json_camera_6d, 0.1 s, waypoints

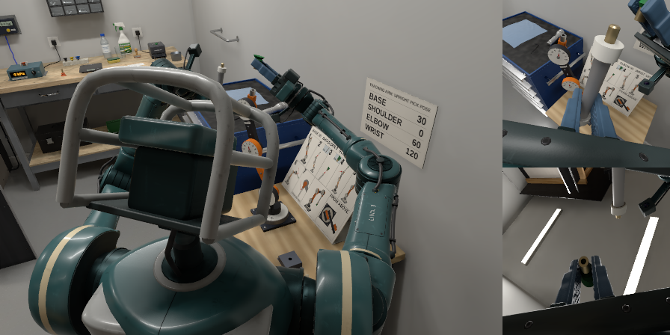R 17 -282 940, -77 -63 -8, -24 41 -88, 16. L -86 -192 948, 49 4 87, 78 42 -46, 14. Base. Camera 904, -5 -85 -52
{"right": {"position": [0.017, -0.282, 0.940], "rotation": [-0.589, 0.660, 0.468, -0.243, 0.407, -0.880], "gripper": 0.016}, "left": {"position": [-0.086, -0.192, 0.948], "rotation": [0.386, -0.906, -0.174, 0.781, 0.422, -0.461], "gripper": 0.014}, "base": [0.000, 0.000, 0.000]}

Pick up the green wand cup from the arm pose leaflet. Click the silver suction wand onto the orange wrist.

{"right": {"position": [0.017, -0.282, 0.941], "rotation": [-0.590, 0.658, 0.468, -0.245, 0.407, -0.880], "gripper": 0.013}, "left": {"position": [-0.085, -0.193, 0.948], "rotation": [0.386, -0.906, -0.174, 0.781, 0.421, -0.461], "gripper": 0.000}, "base": [0.002, 0.009, -0.014]}
